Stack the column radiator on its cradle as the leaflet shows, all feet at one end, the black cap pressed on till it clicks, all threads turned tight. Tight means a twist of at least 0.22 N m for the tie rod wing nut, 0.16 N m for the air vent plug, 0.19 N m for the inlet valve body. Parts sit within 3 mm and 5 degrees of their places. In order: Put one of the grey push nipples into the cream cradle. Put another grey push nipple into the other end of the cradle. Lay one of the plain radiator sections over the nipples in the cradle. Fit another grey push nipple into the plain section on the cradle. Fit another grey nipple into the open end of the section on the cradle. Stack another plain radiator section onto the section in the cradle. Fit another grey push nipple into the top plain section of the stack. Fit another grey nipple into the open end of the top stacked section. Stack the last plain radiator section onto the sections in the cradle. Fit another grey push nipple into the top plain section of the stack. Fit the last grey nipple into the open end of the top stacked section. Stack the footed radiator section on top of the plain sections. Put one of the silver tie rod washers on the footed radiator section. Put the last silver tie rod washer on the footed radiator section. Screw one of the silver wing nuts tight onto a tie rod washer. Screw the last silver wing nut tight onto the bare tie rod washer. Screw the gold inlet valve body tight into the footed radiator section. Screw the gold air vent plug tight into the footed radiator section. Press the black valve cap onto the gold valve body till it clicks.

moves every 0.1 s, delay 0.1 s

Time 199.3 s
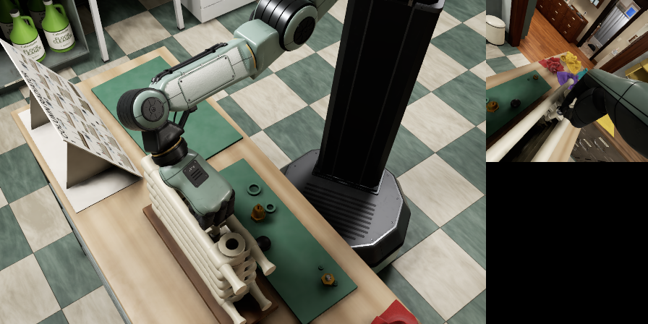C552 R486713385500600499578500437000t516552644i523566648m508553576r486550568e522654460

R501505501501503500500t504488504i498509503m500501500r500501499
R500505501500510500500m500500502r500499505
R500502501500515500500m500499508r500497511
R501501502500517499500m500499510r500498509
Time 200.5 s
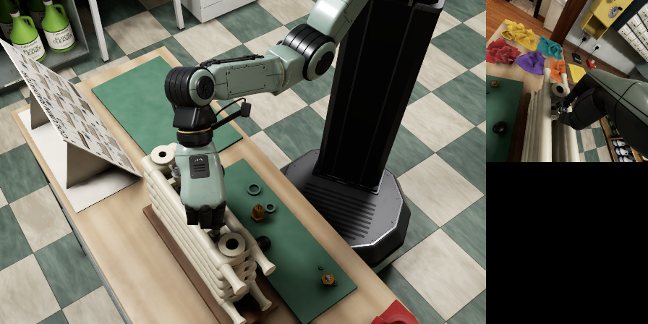C552 R487714386500600500505500400006t517538648i521575651m508552588r486549580e538687473

R501501499500536500500i500497499
R502501499501536500500t506501500
R502501499501537501500
R501501498501537501500t508502499
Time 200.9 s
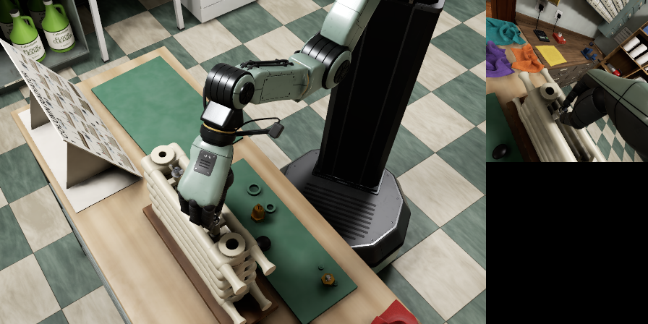C552 R487714386501600500452500413007t515538649i521575650m508552589r486549580e548694474

R501501498501537501500t510502499i500497499
R501500498501537501500i499497499
R500500498501538500500t514504500i499497499
R500500498501531500500t513503500
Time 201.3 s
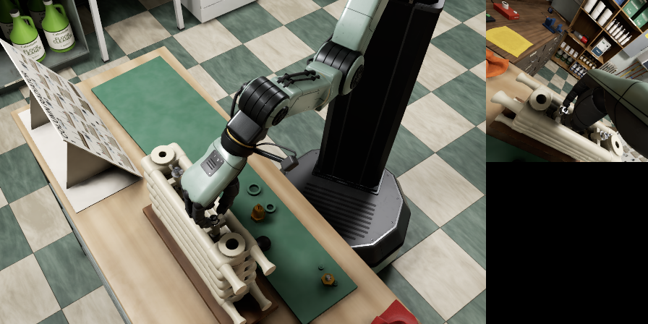C552 R487714385500600500413500451008t512536648i522574650m508552589r486549580e554694469

R501500498501516501500t510508499i500493498m500500499r500500498
Rt511515497i501489496m500500496r500500496
Rt511518496i501486495
Rm500500496r500500496
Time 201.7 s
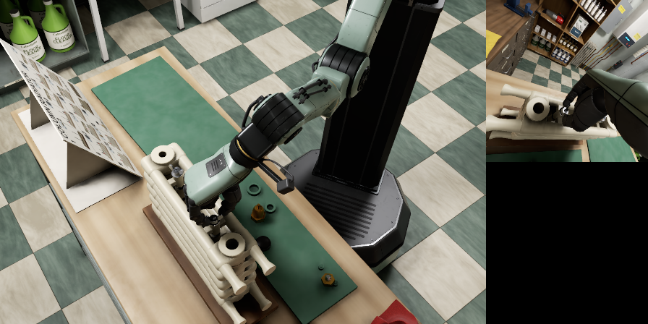C552 R487715385500600500403500476007t509537648i522573650m508552588r486549578e556692464

R499500499500508500500t513524493i503479492m500500496r500500497
R497500498500522500500t515535486i505469485m500500496r500500497
R496500497501532500500t516538485i505468484m500500496r500501497
R496499497501535500500t517532487i503471485m500500496r500501497
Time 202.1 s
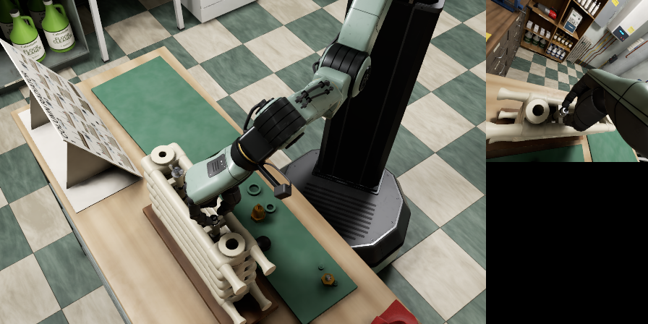C552 R486715385500600500400500496000t506550643i524562646m508552582r486549573e555687459

R499500498501528500500t517517494i503481490m500500496r500501497
R503500498501514500500t512503500i501491495m500500497r500501497
Rt512496504i500499500m500500497r500501497
Rt512490506i499505502m500500497r500501498
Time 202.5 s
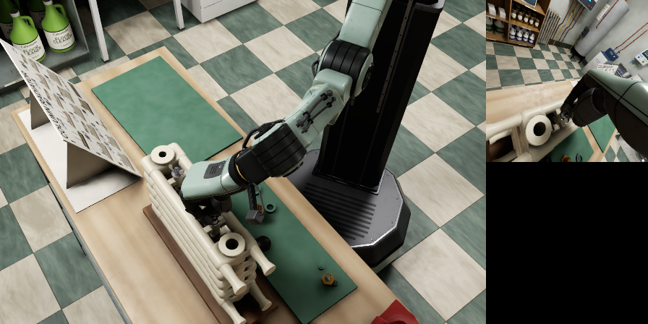C552 R484715384499600500404499528000t508562639i524555644m508554579r486550570e554680453

R504500499500500499500t512487507i498508503r500502498
Rt511483508i497512504r500501499
R504501500500510499500t511481509i497513505r500500501
R506501501500523500500t512480509i497514505m500499501r500499502
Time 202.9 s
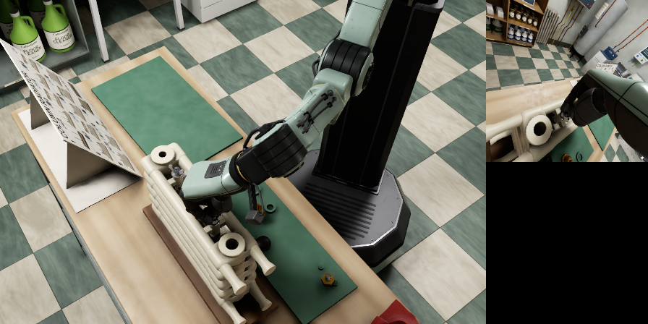C552 R485714384500600500404500528000t508562639i524556644m508555577r486552567e554680453

R506502500501526500500t512479509i497515505m500499503r500499504
R504503500501523499500t511481509i497512504m500498505r500498504
R503504500501521499500t510480509m500499505r500499504
R503504501501517499500i497512504m500499506r500499504
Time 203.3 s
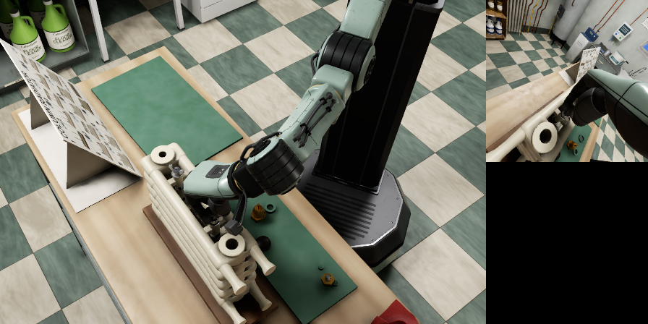C552 R485714384499600499419500558000t509562639i524558646m508553579r486550571e551668446

Rr500499504
Rm500499505
Rr500500502
Rt510479509m500500504
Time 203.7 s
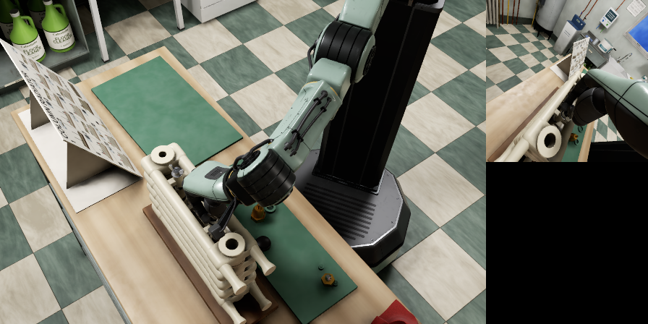C552 R485714384499600500428500570000t509562639i524558645m508553583r487549576e549660442

R505504500501501499500m500500504r500500501
R505504500501505499500r500500501
R506504500500509499500
R508504500500511500500m500500503r500500501
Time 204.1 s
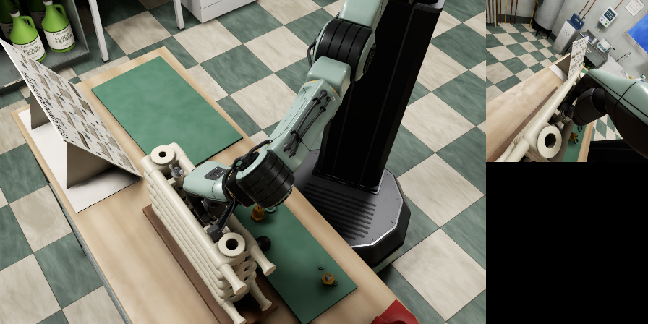C552 R484714384500600500430500572000t509562639i524558645m508552585r486549577e549658441

R509504500500511499500
R509503500501507499500i497513505
hold
hold
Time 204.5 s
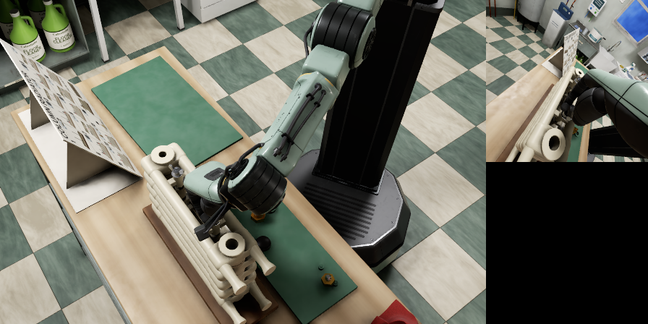C552 R484714384499600500441500580000t509562639i524557645m508553585r486549578e547646438

R509504500
hold
R508505502500499499500i498512503m500500501
R508505502500496499500t505476508i497515503r500500501
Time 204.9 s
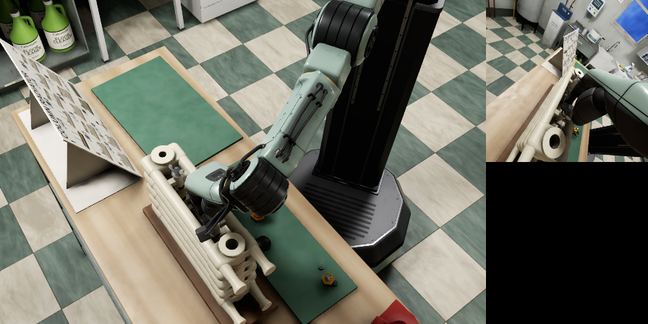C552 R485713384499600500441499580000t514561640i524560647m508553587r486549578e547645438

R508505503501493499500t504472508i497519503m500500502
R508505504501492499500t504469508i497521503r500499502
R508504505501491499500t503470509
R507502505501488499500t503470509i497520505r500500501
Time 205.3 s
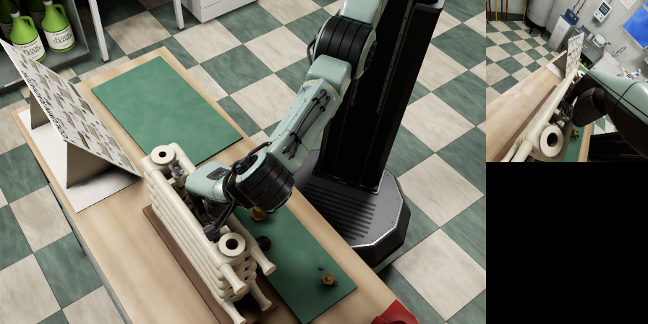C552 R485713384499600499433500574000t513560639i524562646m508552589r487549579e549657441

R506498505501486499500t504472509i498515505
R505495506502491499500t505476506i497515504
R505492506501496499500t504474506i496516503
R503492506501490499500t502492502i495516502
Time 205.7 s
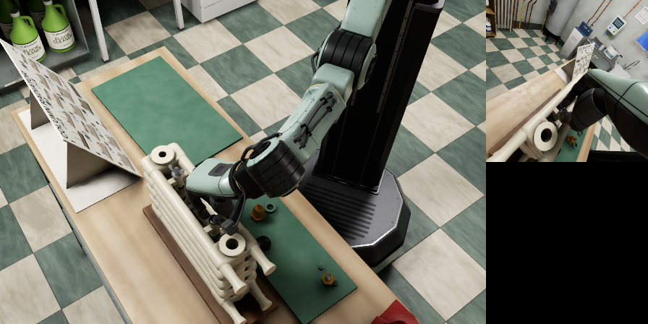C552 R487711384500600499421500561007t518536647i524572649m508552589r486548580e552667445

R500494508501479500500t500503500i494514501
R499496507501472500500i497505500
R500499503500467500500i500496499
R500502499500463500500i501494499
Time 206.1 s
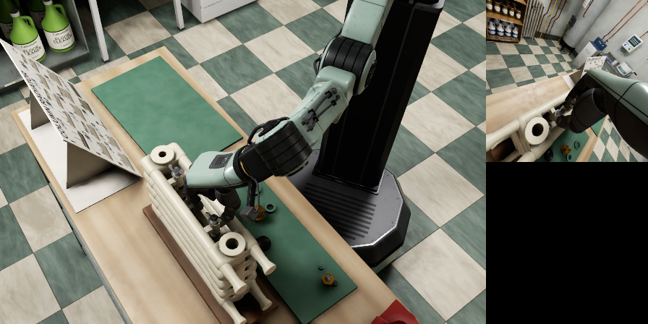C552 R487709386500600500407500537021t520530649i519587651m508553589r486549580e554677451

R501503498500461500500t500501500
R501501500500460500500i500497500
R500499502500460500500
R500499501499460500500i500499500
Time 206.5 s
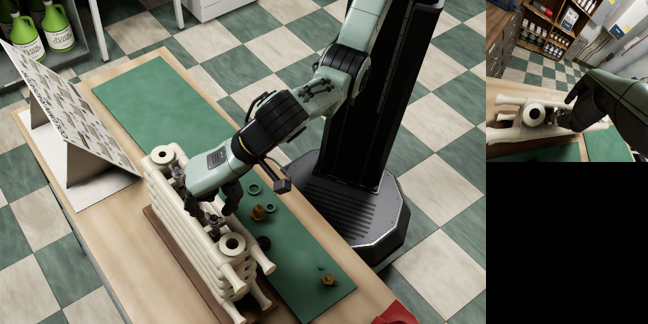C552 R487709385500600501402500480017t520531649i520582650m508552589r486549580e555690462

R500500500499460499500
R499501500499461499500
R499501499499461499500
R500502500499464499500
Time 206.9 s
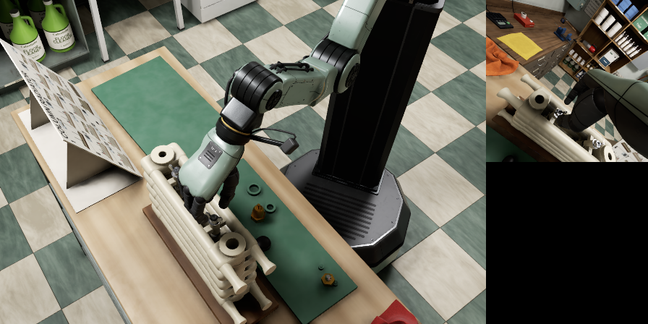C552 R487709386499600501431500428016t520531649i520581650m508552589r486549580e550693470

R500505501499478499500
R500510501
R501513500
R501513499t499503500i500498500
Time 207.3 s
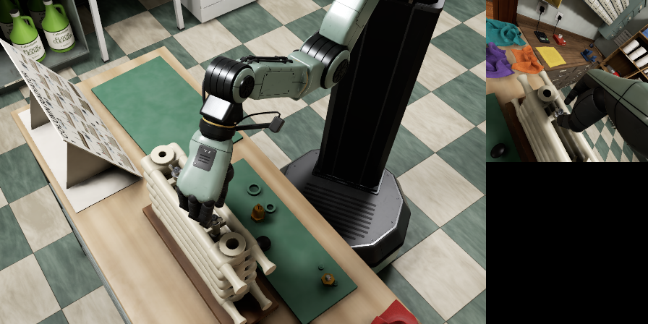C552 R487711386499600500459500409016t520531649i520581650m508552589r486549580e546693473

R500508500t499506500i500495500
hold
Rt500502500i500498500
Rt501511497i502489497m500500498r500500498
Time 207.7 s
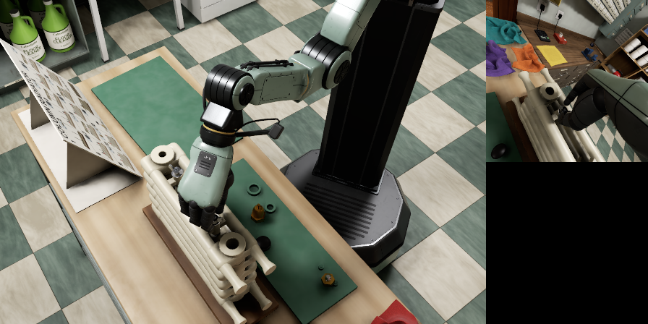C552 R487715386500600500459500409009t519536649i521577650m508552589r486549580e546694474

Rt500501500i500498500m499500500r500500499
Rt501507498i501493498m500500499r500500499
Rt502514496i502488496m500500496r500500496
Ri502488496
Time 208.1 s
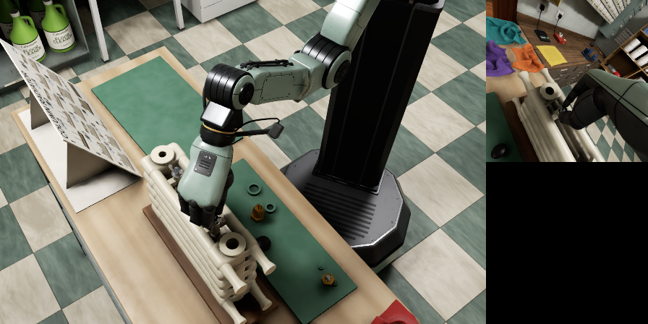C552 R487715386500600500459500409004t519539648i521572649m508552589r487549579e546694474

Rt501511497i501491498m500500496
Rt500506498i500496499m500500496r500500497
R499501499500502500500t500503499i500499500m500500496r500500497
R499501499500512500500t500502500m500500496r500501497
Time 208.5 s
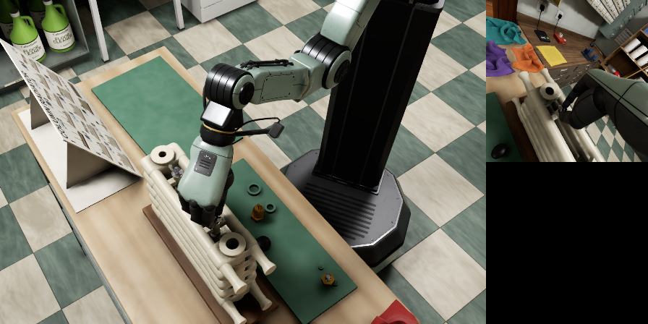C552 R487714386500600500458500409002t519541648i521571649m508553582r487549574e547694474

R499500498500522500500t501501500i500501500m500500498
R500500497501526500500m500500501
R500501497501527501500t501503499r500500501
R500501497500527501500t501502499i500501500m500500502
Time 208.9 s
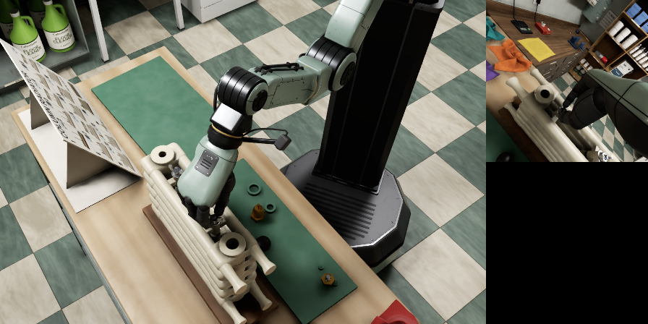C552 R487714385501600500436500424004t519539649i522571649m508553580r486550572e550695472

R500501497500524501500t501500500i500502501m500500509r500499507
R500500497500514501500
R500500498500505500500i499501501r500499506
Rt502502500
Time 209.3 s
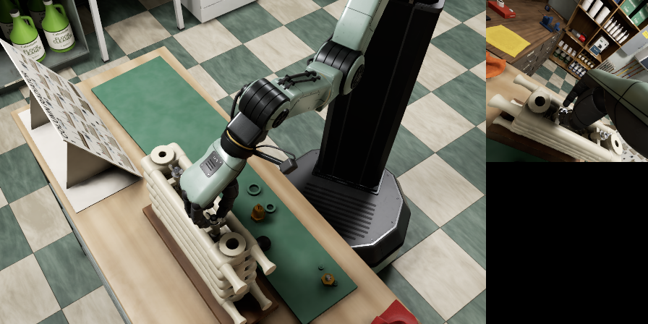C552 R487714385500600500414500448007t518537649i522573650m508552588r487548577e554694469

Rt502503500r500500501
R500501500501503500500
R500501500501517500500t502504500
R499501500500531500500
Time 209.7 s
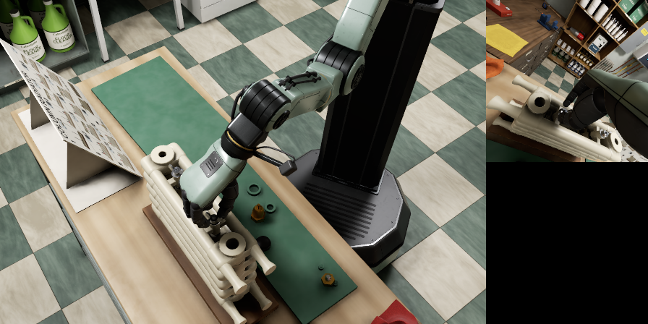C552 R487714385500600501411501454007t519537649i521573651m508553590r487548580e554693467

R499501500500537501500t502504499
R499501499500538501500
R498500498500537500500t504505499
R498500497501525500500t506506499
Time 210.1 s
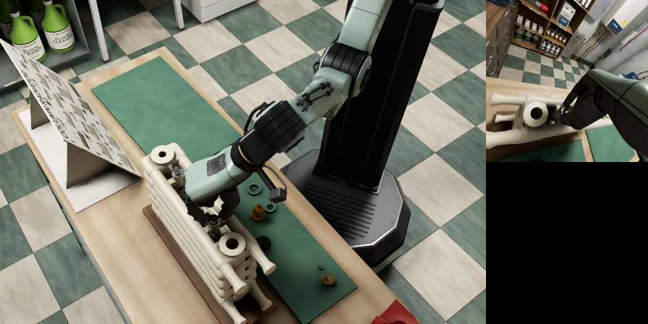C552 R487715386500600500400500500008t516536649i521574651m508553590r487548580e556688460

Rt510507499
Rt513508499
R500500500500500500500t515509499
Rt517509498
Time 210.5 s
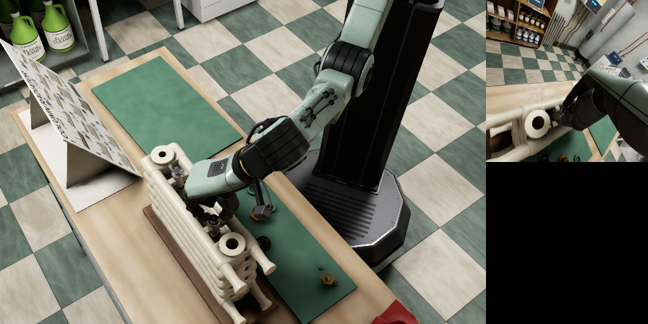C552 R486715385500600500402500521008t511536649i521574651m508553590r487548580e555683455

Rt518509498i499500499
Rt519509498
Rt520510498
Rt521509498i498501499
R499499499500498500500t522505498i497505499
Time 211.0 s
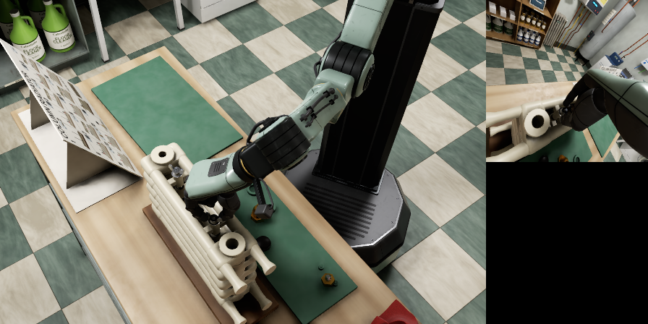C552 R487715385500600501402500520008t513537648i522574650m508553590r487548580e555683456

R499498498499493500500t523501498i496509499
R499495498499491501500t524500498i497510500
R499492498499491501500t524501499i497508501
R500488495499493500500t520502499i499501501
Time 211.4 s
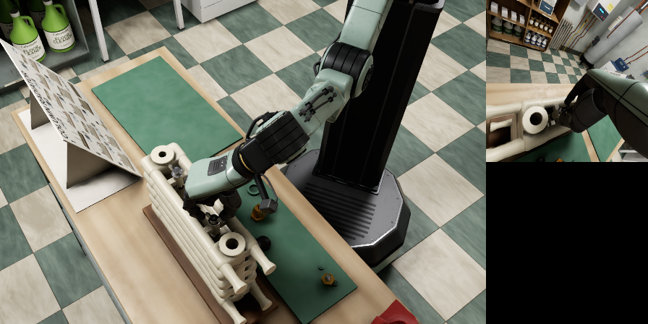C552 R486715387500600501400500508016t521533648i520583649m508553590r487548580e556687459

R501483493499497500500i500497501
R501484492499490500500t513505498
R500494498500476500500t493500501
R498498503500467500500t486497502
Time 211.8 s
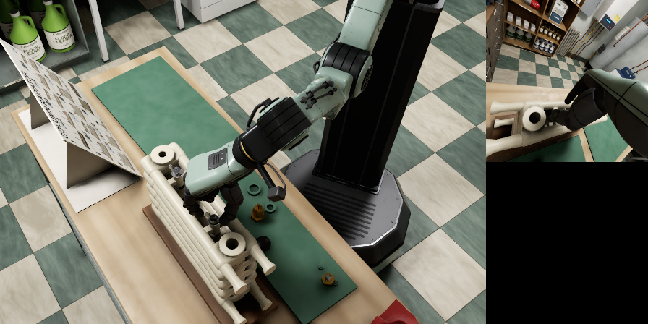C552 R487709384500600500400500492013t538535647i520582650m508553590r487548580e555688461

R499499504500464499500t484497502
R500499502499463499500t490498500
R501500499499463500500
R500504499499473500500
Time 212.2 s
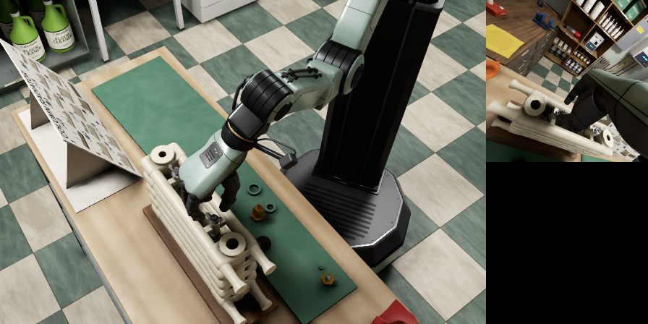C552 R486709386500600501415500447016t521532649i520581650m508553590r487548580e552692467

R500509500499488500500
R500512501
R500513501i500498499
R501510500500500499500t500503500i501494500
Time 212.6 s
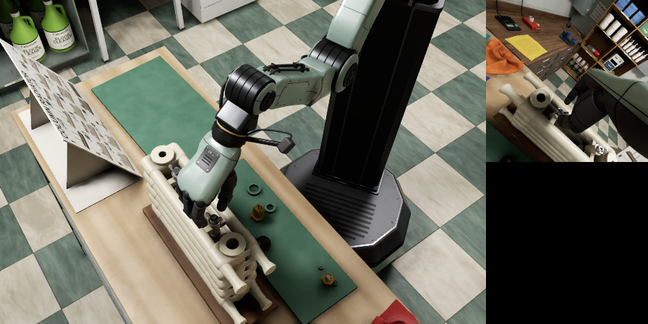C552 R486712385500600500431500428017t520531648i520581650m508553590r487548580e550694471

Rt500504500
Rt500504500i501495500
Rt500504500
R500500501t500499500
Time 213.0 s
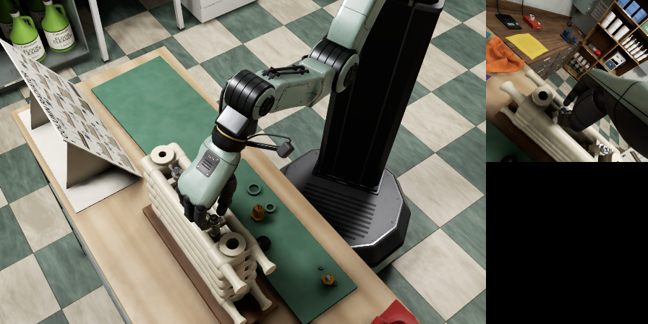C552 R487714385500600500431500428010t520535648i521576650m508553590r487548580e551695472

Rt500507498i501491497m500500498r500500498
R500500500t500501500i499500500m499500500r500501500
Rt500503500i500498500r500500501
Rt500503500i500498500m500500499r500500499
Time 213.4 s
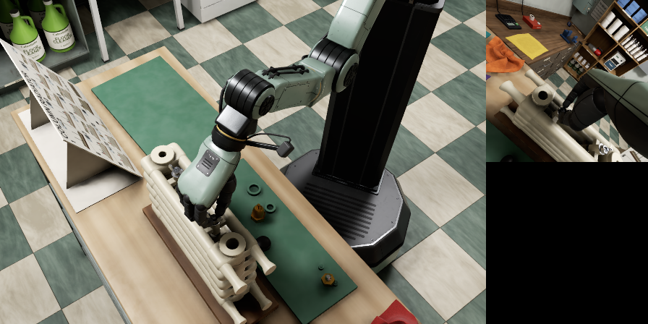C552 R487714385500600500431500428004t520538648i522570649m508553589r487548579e551695472

Rt501505499i501495499m500500497r500500497
Rt500499501i500504501m500500501r500500501
Ri499506501m500500502r500500502
Ri499506501
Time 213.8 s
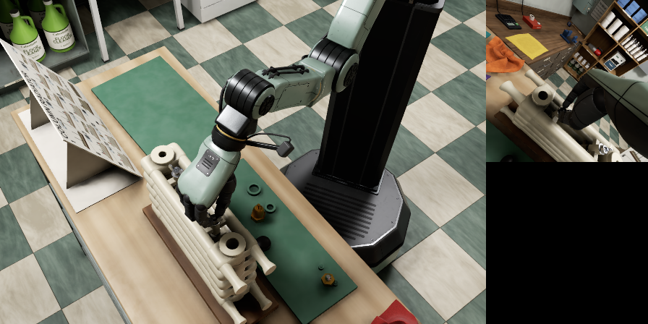C552 R487714385500600500431500428005t520538649i522571650m508553589r487548579e551695472

Ri499502500
Rt500501500i500499500
R500500500500507501500
R500500500500518501500
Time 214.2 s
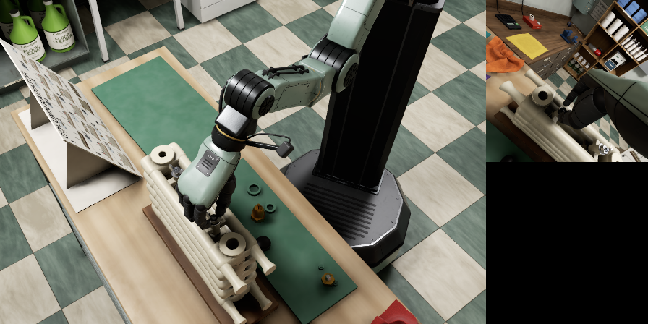C552 R487714385500600500431500428007t520537649i521575650m508553590r487549580e551695472

R501500499500525500500t499502499
R501500498500527500500
R500500497501527501500t500502499
R499500497501527501500
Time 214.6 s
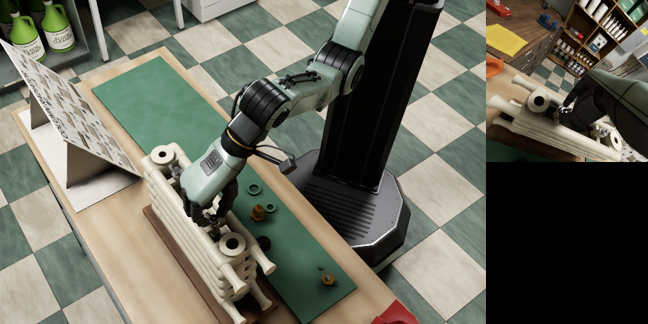C552 R487714385500600500411500455006t518538649i521574650m508553590r487549580e554694468

R499500498500520500500t502502500
hold
Rt504503500
Rt505504499
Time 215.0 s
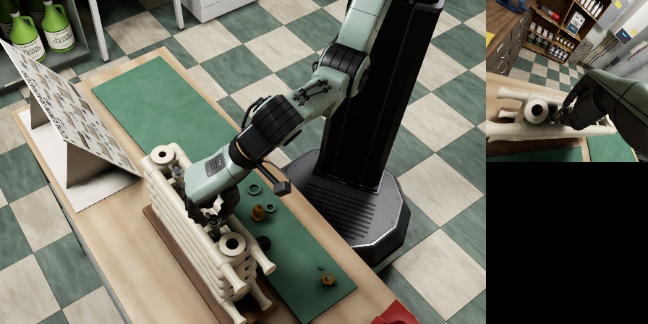C552 R486714385500600500402500481008t516537649i521574650m508553590r487549580e555691463

R500500498
R500500498500510500500t506505499
R499500499500524500500
R498500498500533501500t507505499
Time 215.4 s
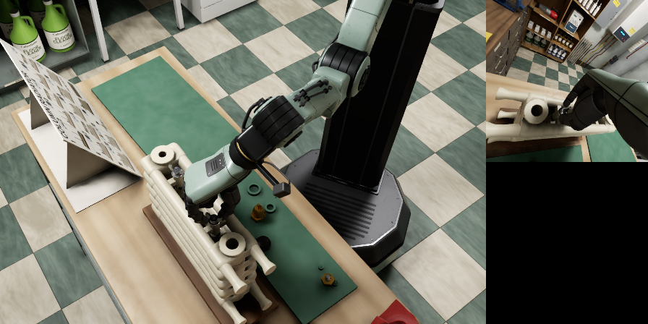C552 R486715385500600500400500492007t517537649i521574650m508553590r487549580e556688461

R498500497500536501500t507506499
R497500498501535500500t510507499
R497500498501532500500t515507500
R497500499500528500500t520508500
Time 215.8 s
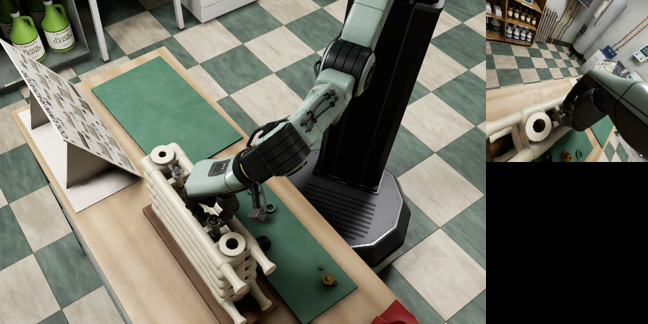C552 R486715385500600500407500536008t508536648i522574650m508553590r487549580e554679452

R498499500500518500500t524509500
Rt527511500
Rt530512500i498497499
Rt531513498i499494498
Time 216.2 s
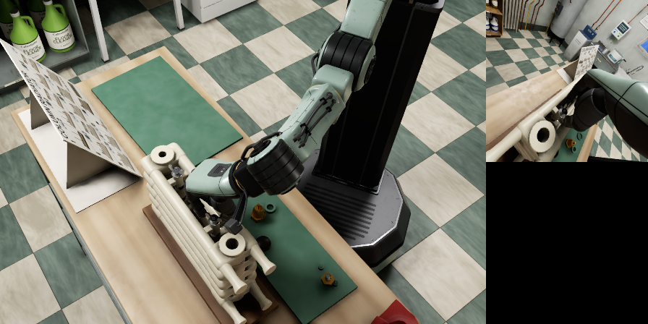C552 R486714386500600500418500557011t506535648i521578651m508553590r487549580e552671447

R494500493500503500500t520509499i499495498
R493500492500508500500t511512498i501489497m500499498r500500499
R493500491499513501500t510519495i503481494m500499496r500500496
R493500491499515501500t512529490i505471489
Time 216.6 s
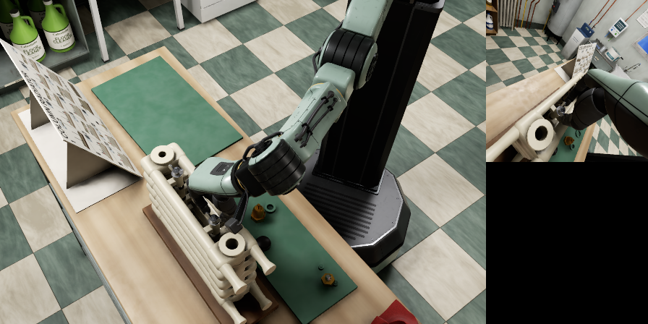C552 R487714387501600501421500561008t510537648i521576650m508553590r487549580e552668446

R494500492499515500500t514533488i506468487m500500496r500500496
R493499492499511500500t515529490i505472488m500500496r500500497
Rt510510497i504478491m500500496r500500497
Rt508501501i502485494m500500496r500501497
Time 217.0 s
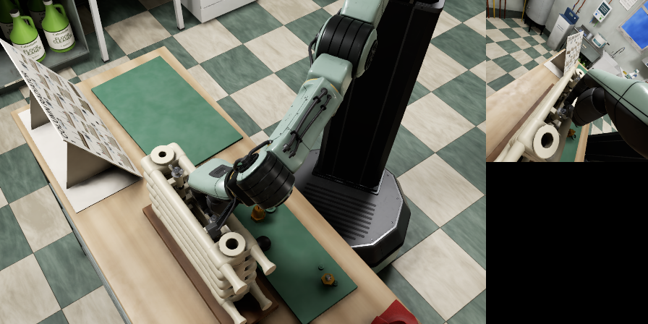C552 R486715387501600501435499576000t513562640i523565648m508552584r487549574e548656441

Rt505478509i497509504m500500503r500500506
R503500495t505479508i498509503
R505501495500499500500t505478508i498508502
R508501495499494500500t506472508i498508500m500500503r500500502
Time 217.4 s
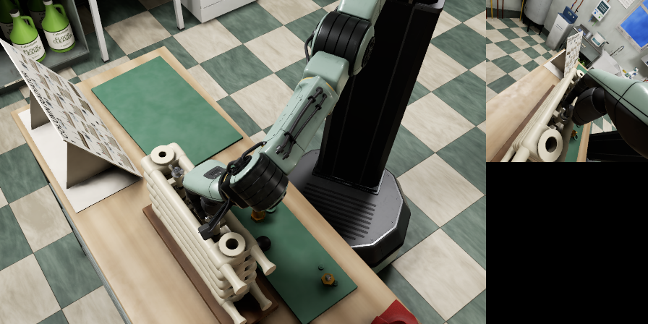C552 R484714386500600501436500577000t513561641i523568650m508553585r487548578e547654440

R511501495499489500500t507464508i498508500m500500503
R509501496500488500500t507457508i498508500
R506500497501489499500t505461508i500499500m500500502
R503498499501492499500t501473504i499500500
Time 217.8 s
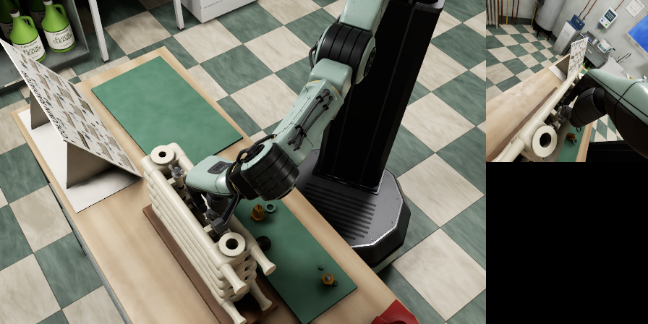C552 R486712386499600499427500568004t522543646i521579650m508553589r487548580e551664444

R499489501500496500500t497503500i499502500
R499489503500490500500t496512499
R498494503500480500500i500502500
R499499502500473500500t499507499
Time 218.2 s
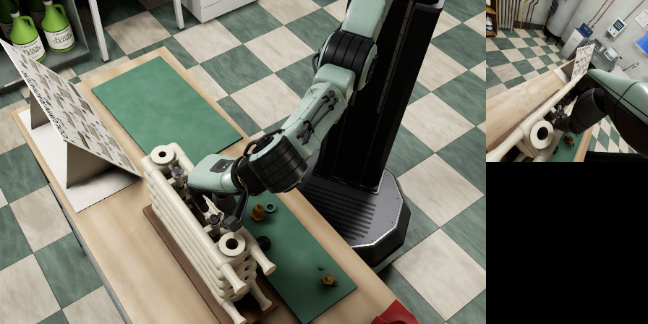C552 R487709385500600500419500558023t520525650i520580650m508553590r487548580e552669446

R500500500500469500500
R501501499500465500500
R501500500500463500500
R500500501499463500500
